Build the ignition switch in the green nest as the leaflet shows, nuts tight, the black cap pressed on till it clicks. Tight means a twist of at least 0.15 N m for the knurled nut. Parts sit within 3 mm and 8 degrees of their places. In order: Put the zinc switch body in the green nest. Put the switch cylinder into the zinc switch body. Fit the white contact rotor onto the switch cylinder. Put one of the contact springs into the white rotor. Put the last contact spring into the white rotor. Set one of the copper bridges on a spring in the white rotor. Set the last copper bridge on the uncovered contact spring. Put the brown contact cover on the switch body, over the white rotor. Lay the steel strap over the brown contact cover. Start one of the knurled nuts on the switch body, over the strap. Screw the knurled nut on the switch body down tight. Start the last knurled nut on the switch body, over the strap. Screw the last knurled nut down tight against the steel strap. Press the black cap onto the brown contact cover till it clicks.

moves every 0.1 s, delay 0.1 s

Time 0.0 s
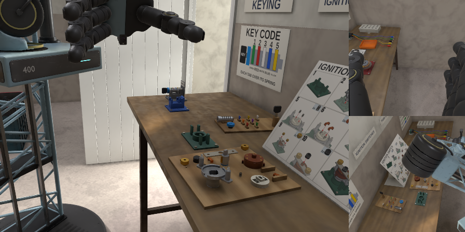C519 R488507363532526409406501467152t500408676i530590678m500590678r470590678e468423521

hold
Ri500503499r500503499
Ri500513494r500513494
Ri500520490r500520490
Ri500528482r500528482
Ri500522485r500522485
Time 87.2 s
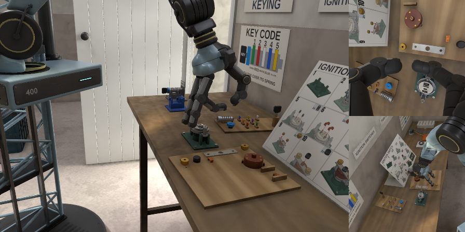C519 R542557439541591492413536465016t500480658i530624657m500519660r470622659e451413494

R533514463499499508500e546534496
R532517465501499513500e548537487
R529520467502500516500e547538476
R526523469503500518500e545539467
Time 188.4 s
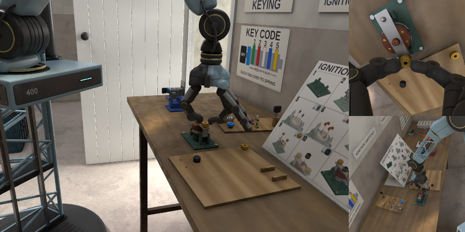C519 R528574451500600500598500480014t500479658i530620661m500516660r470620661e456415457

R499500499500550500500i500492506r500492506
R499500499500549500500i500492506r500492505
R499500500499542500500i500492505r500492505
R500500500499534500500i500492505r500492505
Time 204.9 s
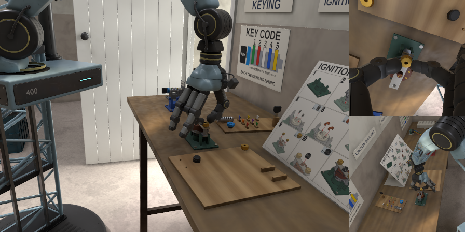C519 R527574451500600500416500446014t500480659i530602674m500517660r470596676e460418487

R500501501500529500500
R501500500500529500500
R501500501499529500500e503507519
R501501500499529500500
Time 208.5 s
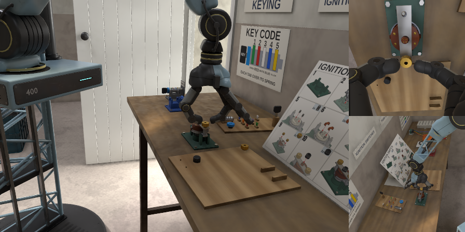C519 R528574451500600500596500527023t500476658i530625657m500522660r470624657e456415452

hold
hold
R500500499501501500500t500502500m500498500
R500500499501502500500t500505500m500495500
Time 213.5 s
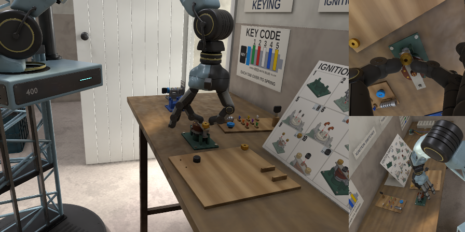C519 R527574452500600500402500518014t500479660i530594676m500516661r470595677e462423499

R499500500500475500500t500498500m500502499
R499500499501463500500t500496500i500504498m500504500r500504498
R500500499501454500500t500496500m500506500
R501499498501450500500t500498499i500515492m500504500r500515492
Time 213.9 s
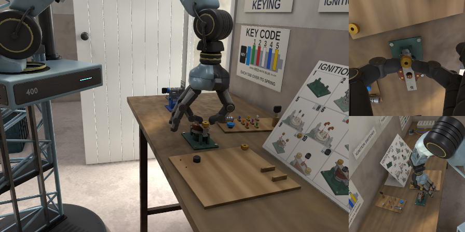C519 R527574452500600500402500483018t500477659i530595676m500518660r470595676e461421494

R500499500500449500500i500519490r500518489
R500500500501448500500t500501499i500521487r500521486
R500500499501448500500i500515489r500515489
R500500499501449500500i500510492r500511492
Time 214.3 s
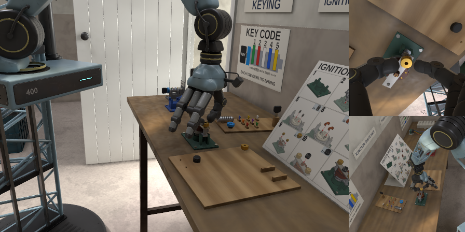C519 R528574451500600499440499420023t500475658i530614666m500522660r470613666e460417483

R500499500501449500500r500506495
R500500500501449500500
R500500499501450500500i500501499
R500500499501450500500i500501499r500501499
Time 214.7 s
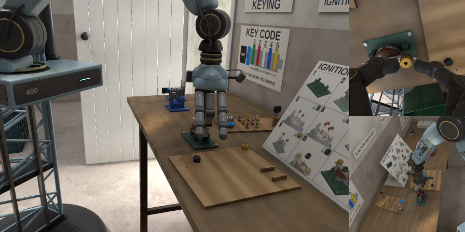C519 R528574451500600499502499400023t500476658i530624658m500522660r470623658e458416473

R500500500501449500500
R500500500501449500500
R500499500501449500500
R500499500501449500500
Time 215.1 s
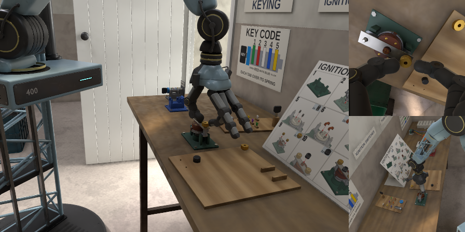C519 R528574451500600500576500435023t500476658i530624657m500522660r470624657e457415464

R500500500501449500500
R500501500501449500500
R500500500501453500500
R500500500501470500500
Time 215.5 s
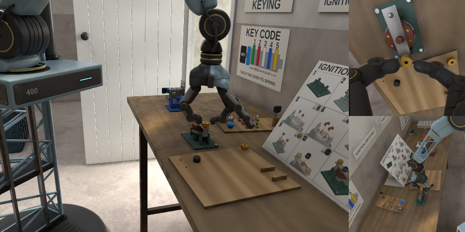C519 R528574451500600500600500505023t500476658i530624657m500522660r470624657e456415454

hold
R500500500500499500500
hold
Rt500502500m500498500
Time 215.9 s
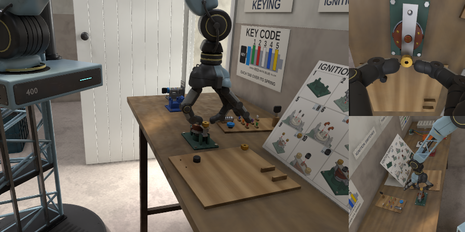C519 R528574451500600500595500531023t500476658i530624657m500522660r470624657e455415450

R500499500500501500500t500505500m500495500
R500499501500502500500m500495500
R500500501500504500500t500504500m500495500
R500500500500508500500t500500499m500495500
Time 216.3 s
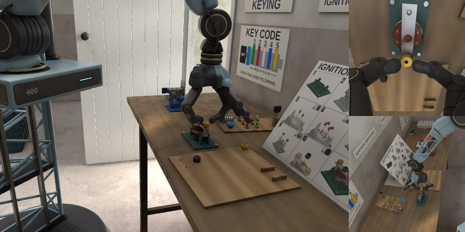C519 R528574451500600500595500530016t500479658i530624657m500518660r470624657e455415451

R500500500500516500500m500499500
R500500500499525500500t500504497i500497503m500492496r500497503
R500500500499536500500t500510494i500494505m500485490r500493506
R500500500499545500500t500514492i500493506m500479486
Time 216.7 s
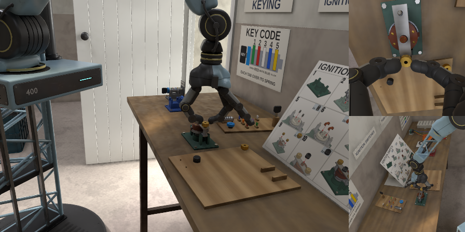C519 R528574451500600500600500508014t500479658i530624657m500516661r470624657e456415454

R500500499500549500500i500492506r500492506
R500500500500549500500t500516492i500492506m500478487r500492506
R500500499499549500500i500492506r500492506
R500500500499548500500t500516491i500492505r500492505
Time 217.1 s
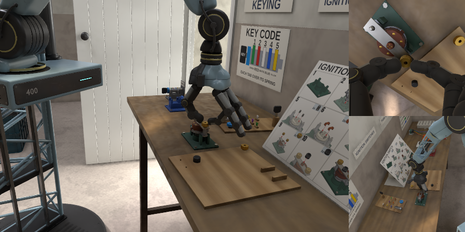C519 R528574451500600500582500443014t500479658i530615664m500516660r470615665e457415462

R500500500499541500500i500492505r500492505
R499500499499533500500i500492505r500492505
R500500500499529500500i500492505r500492505
R500500500500529500500i500492505r500492504
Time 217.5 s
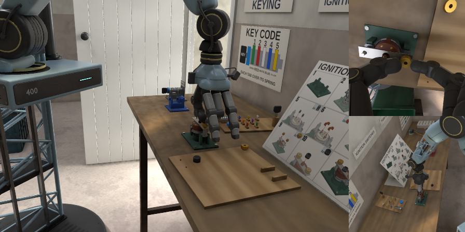C519 R528574451500600500536500407014t500479659i530606670m500516660r470606671e458415470

R500500500500529500500i500493504r500495502
R499501500499528500500
R500500501499528500500i500498501r500496501
R499500500500529500500
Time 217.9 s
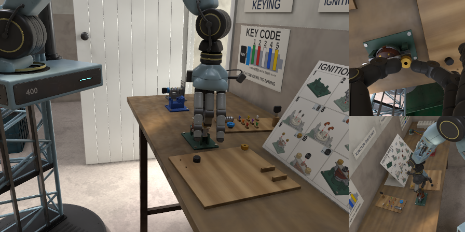C519 R528574451500600500495500400014t500479659i530598675m500516660r470598675e459416475

R499501500500529500500
R499501500499529500500
R500500501499529500500
R500500501499529500500
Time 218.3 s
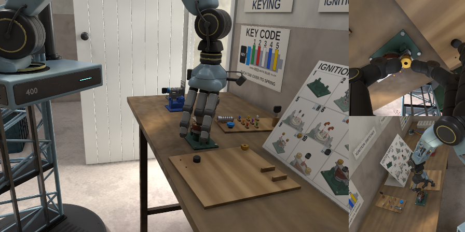C519 R527574451500600500459500409014t500479659i530597676m500516661r470594676e459417480

R500500500500529500500
R501500500500527500500
R500501500500517500500
R500501501
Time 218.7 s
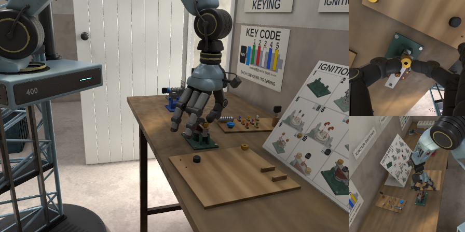C519 R527574451500600500426500433013t500480659i530597676m500516661r470594676e460418486

hold
hold
R500500500500500500500
hold
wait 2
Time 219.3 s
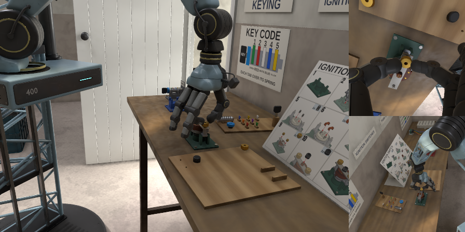C519 R527574451500600500419500441014t500480659i530597676m500516661r470594676e460418486

Rt500509494m500485492
Rt500502499m500497499
R500501501t500499500m500501500
hold
Rt500498500m500501500
Rm500502500
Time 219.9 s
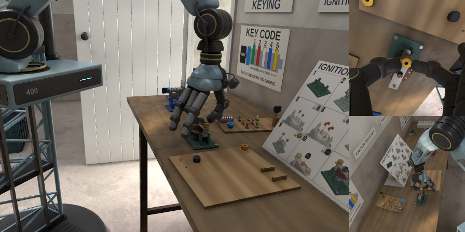C519 R527574451500600500419500441016t500478659i530597676m500517661r470594676e460418487

Rt500495500i500502499m500505500r500502499
Rt500497500i500513492r500513493
Rt500498499i500520488r500517491
Rt500500499i500520487r500521488
Ri500514489m500500499r500514491
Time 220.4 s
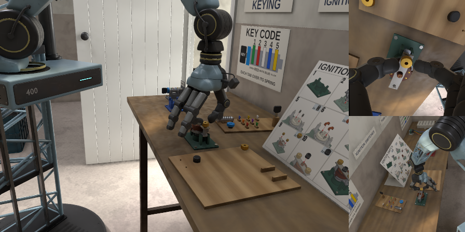C519 R527574451500600500419500441023t500475659i530608670m500522661r470604671e460418487

Rr500512492
Ri500505496r500509493
hold
Ri500505496
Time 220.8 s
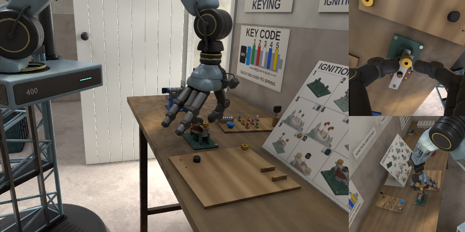C519 R527574451500600500419500441023t500476658i530618663m500522660r470623659e460418487

R500499500i500505496
Ri500504496
R500499500i500503497
R500498500i500503497
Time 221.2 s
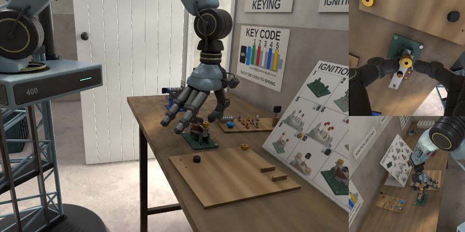C519 R527574451500600500419500441023t500476658i530622659m500522660r470625657e460418487

R500495500i500504496
R500490500
R500489500
R500493500
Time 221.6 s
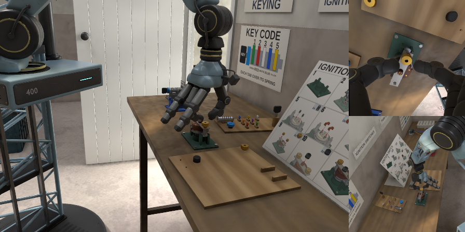C519 R528571451500600500419500441023t500476658i530622660m500522660r470625657e459417487

Ri500505496
hold
Ri500503497
R502497499500499499500
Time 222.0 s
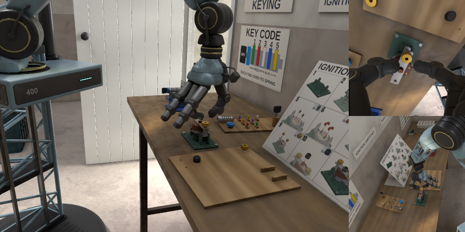C519 R528570451500600500419500441023t500476658i530624657m500522660r470625657e458416487

R509490497499496498500
R515485496499493495500
R519488495499490492500
R521494494498488489500
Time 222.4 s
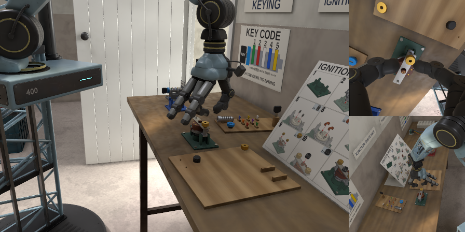C519 R532566450505600499424503435023t500476658i530625656m500522660r470625657e456415486

R522498494497486488500
R523502494496485489500
R526506492496484494500
R528511493497483499500
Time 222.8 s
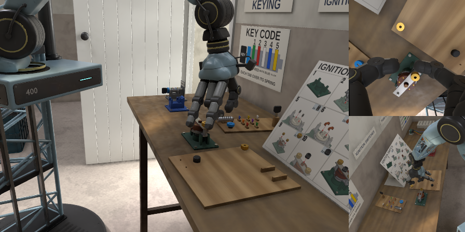C519 R540565447519598497438509422023t500476658i530625656m500522660r470625657e455413481

R527515494498484505500
R523518494499485510500
R521521494500486512500
R518523495501488511500
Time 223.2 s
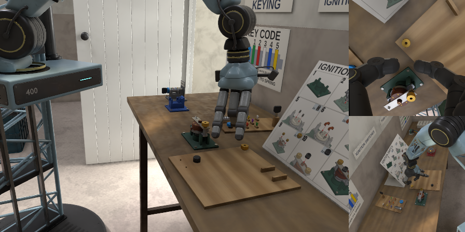C519 R552572444511599498460502409023t500476658i530625656m500522660r470625657e466422477

R512523496501491508500
R506520498501494505500
R502511500500497502500
hold
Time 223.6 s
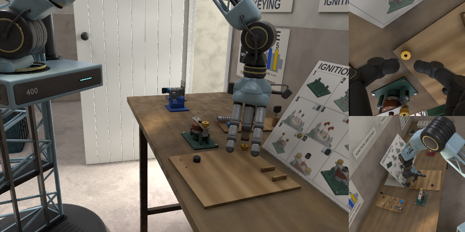C519 R556580443500600500470500405023t500476658i530625656m500522660r470625657e478433474

hold
hold
R500507500
R499514501
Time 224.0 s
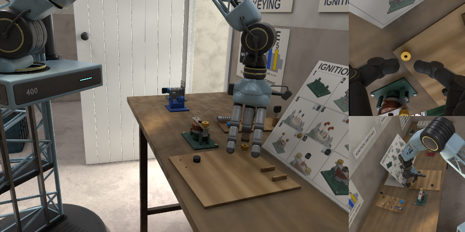C519 R557581443500600499471500404023t500476658i530625656m500522660r470625657e478433474

R499517501
R499514500
R499507500
R500502500
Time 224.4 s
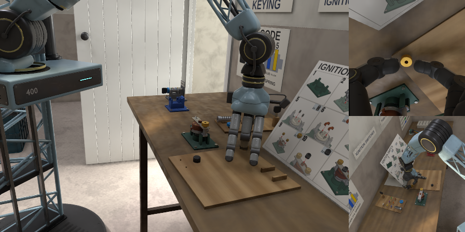C519 R556588443500600500471500404023t500476658i530625656m500522660r470625657e481437474

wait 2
Rt500502500m500499500
Rt500505500m500495500
hold
Rt500504500m500495500
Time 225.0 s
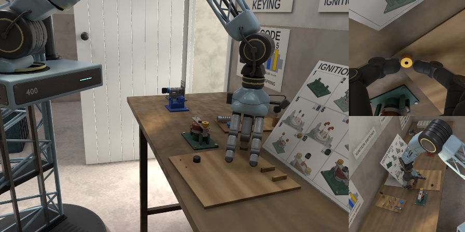C519 R556588443500600500471500404020t500477658i530625656m500521660r470625657e481437474

Rt500503500m500495500
Rt500499500i500499501m500499500
Rt500501499i500496504m500496498r500498501
Rt500503497i500493506m500494496r500494506
Ri500493506r500492506
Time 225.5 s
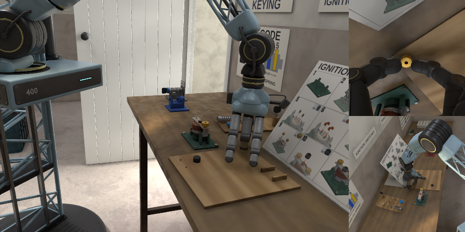C519 R556588443500600499471500404014t500479658i530624657m500517660r470624658e481437474

Rt500505498i500492506m500493497r500492506
Ri500492506r500492506
Ri500492506r500492505
Ri500492505r500492505
